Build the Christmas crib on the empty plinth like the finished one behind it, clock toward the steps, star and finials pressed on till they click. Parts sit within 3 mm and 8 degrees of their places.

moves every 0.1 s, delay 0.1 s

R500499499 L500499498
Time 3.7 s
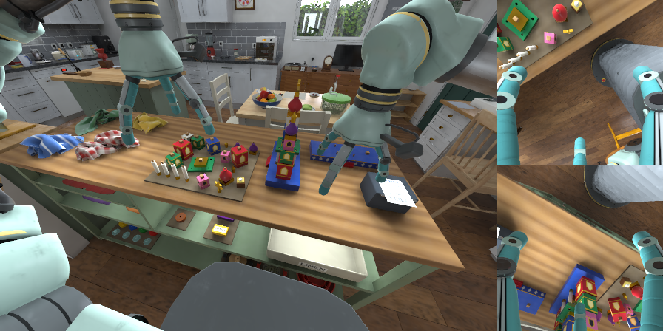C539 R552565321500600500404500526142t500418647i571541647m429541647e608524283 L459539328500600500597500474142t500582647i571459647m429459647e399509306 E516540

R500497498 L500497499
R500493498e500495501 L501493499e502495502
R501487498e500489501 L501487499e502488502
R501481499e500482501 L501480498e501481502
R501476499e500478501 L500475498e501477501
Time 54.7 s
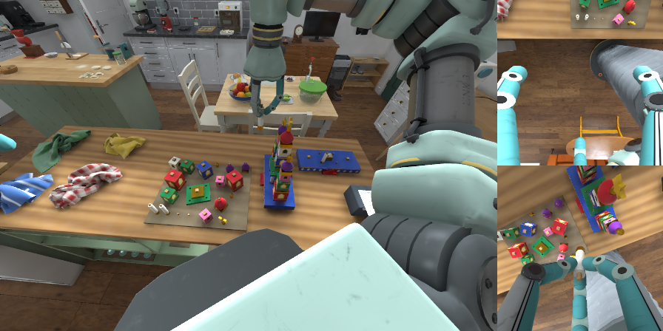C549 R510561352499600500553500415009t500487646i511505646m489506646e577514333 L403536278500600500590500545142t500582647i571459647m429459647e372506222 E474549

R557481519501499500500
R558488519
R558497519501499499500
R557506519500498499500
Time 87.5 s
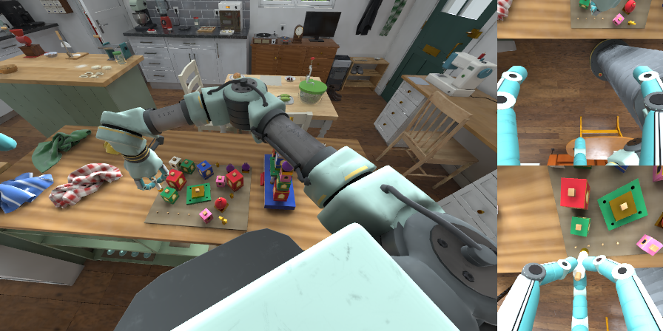C549 R419616329483598512571521432009t500488646i511506646m488506646e499550334 L403536278500600500590500545142t500582647i571459647m429459647e373506222 E474549

R553466519499511500500
R553466519500511500500
R553466519500510500500
R553466518500510499500
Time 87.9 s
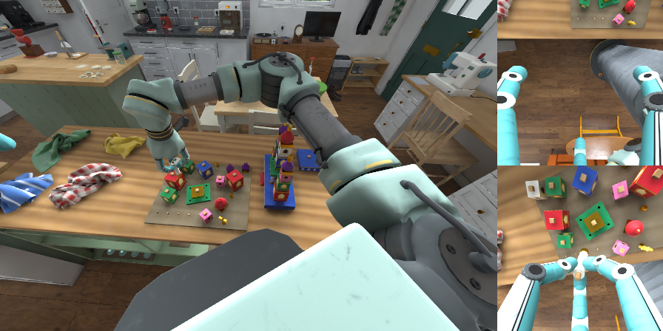C549 R440602337485598514559521422009t500488646i511506646m488506646e516540342 L403536278500600500590500545142t500582647i571459647m429459647e372506222 E474549

R553467518499511499500
R553467519499511499500
R553467519499511500500
R553466519500511500500
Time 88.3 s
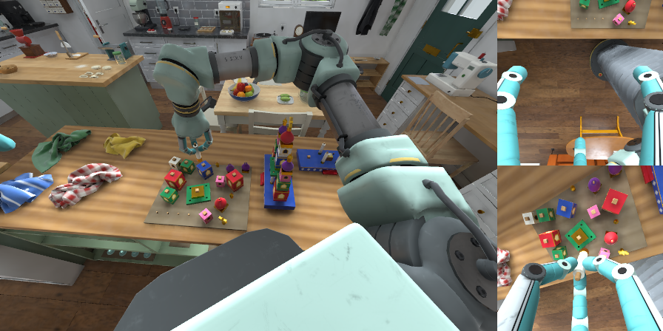C549 R460590345487598515548520414009t500488646i511506646m488506646e535532345 L403536278500600500590500545142t500582647i571459647m429459647e372506222 E474549

R553466519500511499500
R553466519500511499500
R552467519500511499500
R552467518500511500500
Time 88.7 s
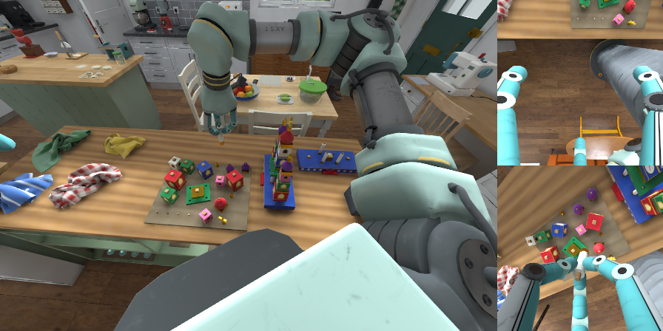C549 R479578352490598517535520408009t500488646i511506646m488506646e553525344 L403536278500600500590500545142t500582647i571459647m429459647e372506221 E474549

R552467518499511500500
R553467519499511500500
R553468519500511499500
R554469519500511499500
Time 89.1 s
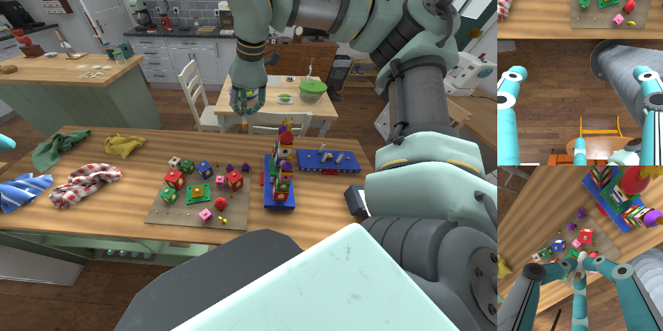C549 R498566360492598517522519404009t500488646i511506646m488506646e570520339 L403536278500600500590500545142t500582647i571459647m429459647e372506222 E474549

R555472519500511499500
R556475520500511500500
R557481521500511500500
R558486521500511499500
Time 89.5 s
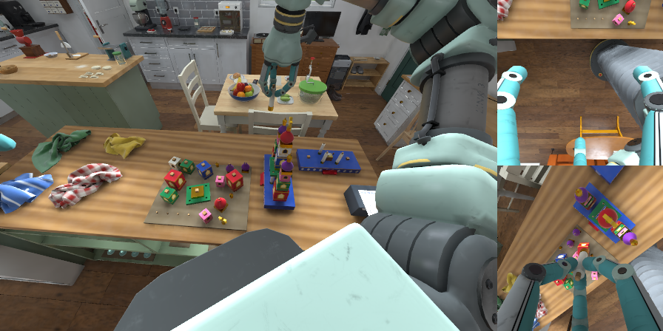C549 R519556368494598518508519402009t500488646i511506646m488506646e584517332 L403536278500600500590500545142t500582647i571459647m429459647e372506222 E474549

R559494521500511499500
R559501521500510499500
R558512521500511500500
R555520520500511500500
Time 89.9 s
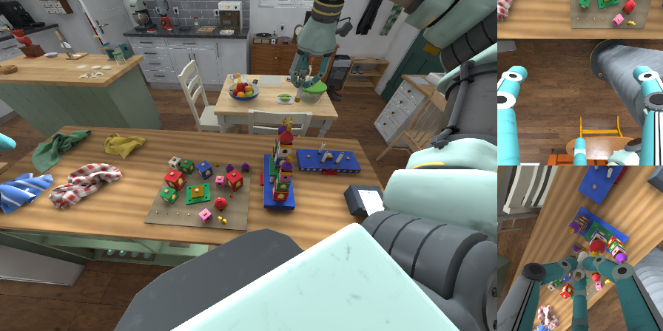C549 R540555377497598518494518402009t500488646i511506646m488506646e595519326 L403536278500600500590500545142t500582647i571459647m429459647e372506222 E474549

R551529519500511499500
R548535517500511499500
R545540516500511499500
R543543515500511500500
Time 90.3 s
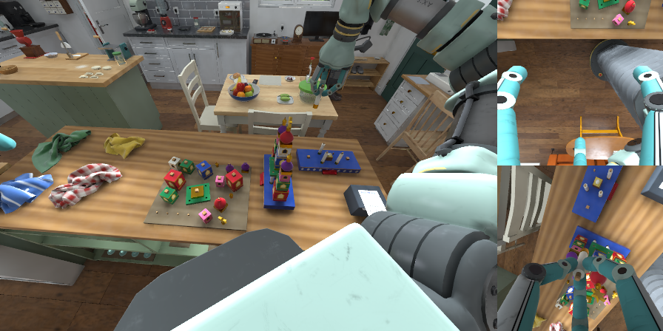C549 R559566384500598518480518404009t500488646i511506646m488506646e603527323 L403536278500600500590500545142t500582647i571459647m429459647e372506222 E474549

R541545514501511500500
R540545514501511500500
R540545514500511500500
R540545514500511500500
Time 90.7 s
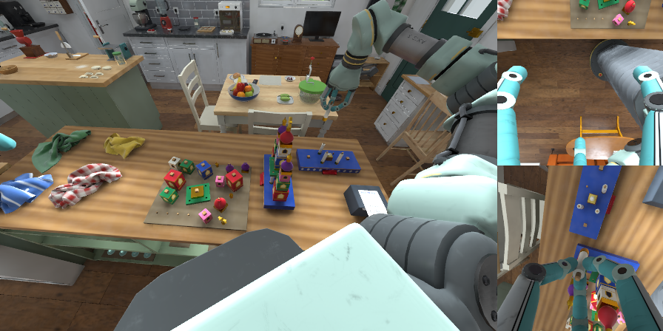C549 R573582390502598518469518407009t500488646i511506646m488506646e610537321 L403536278500600500590500545142t500582647i571459647m429459647e372506222 E474549

R540545514500511500500
R540545513501511500500
R540545514501511500500
R539545513500511499500
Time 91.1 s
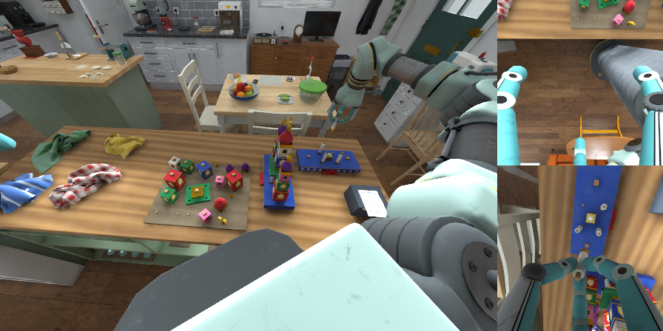C549 R590601397504598517454517413009t500488646i511506646m488506646e612544320 L403536278500600500590500545142t500582647i571459647m429459647e371506222 E474549

R537547513500511499500
R534548512500510500500
R530549511501510500500
R524547508501511500500
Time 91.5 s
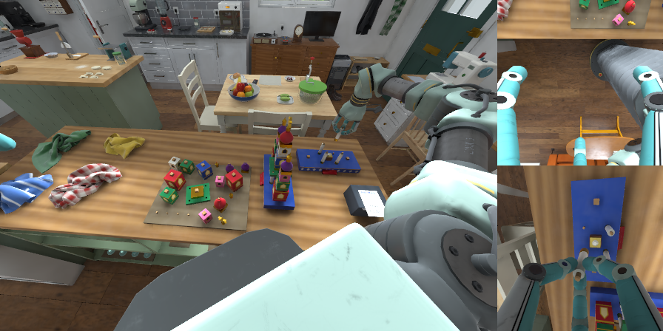C549 R604620402507599515442516420009t500488646i511506646m488506646e609550323 L403536278500600500590500545142t500582647i571459647m429459647e371506222 E474549

R517543505501510500500
R511536502501508500500
R505528501501505500500
R502521499
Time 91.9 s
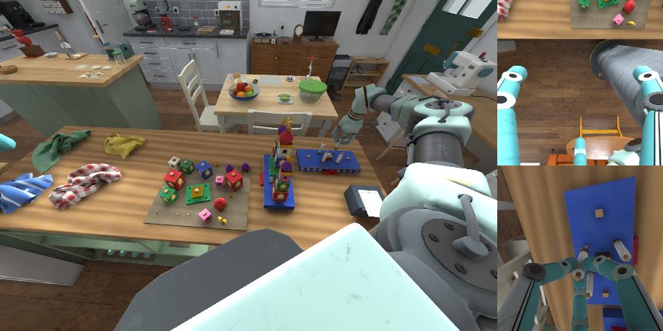C549 R610635404508599515434517427009t500488646i511506646m488506646e604557327 L403536278500600500590500545142t500582647i571459647m429459647e371506221 E474549

R500511499
hold
hold
R499498498
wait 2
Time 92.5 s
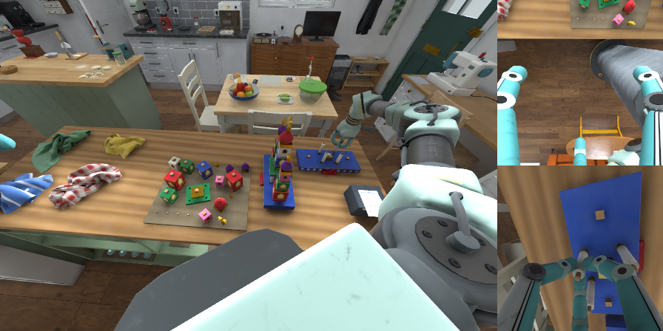C549 R611641405509598515432517428009t500488646i511506646m488506646e602561328 L403536278500600500590500545142t500582647i571459647m429459647e371506221 E474549

hold
R498498498
R497497497
hold
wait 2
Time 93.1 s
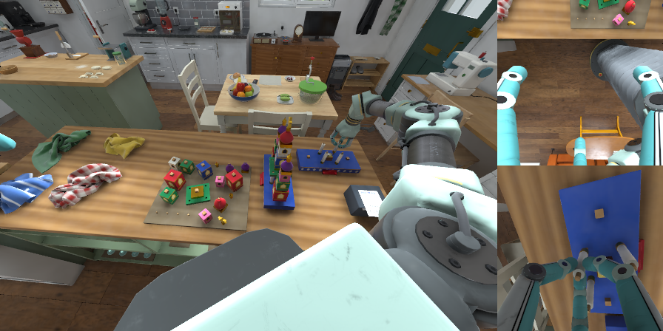C549 R610641405509598515432517428009t500488646i511506646m488506646e603560328 L403536278500600500590500545142t500582647i571459647m429459647e371506221 E474549

R499499498498500500500
R499500498
R499502498498500500500
R500504498
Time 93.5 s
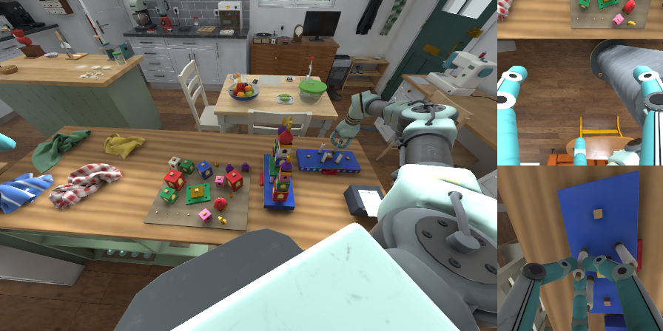C549 R610641404509599514432516428009t500488646i511506646m488506646e601561329 L403536278500600500590500545142t500582647i571459647m429459647e371506222 E474549

R500505498
R500504498
R499503498
R499502498
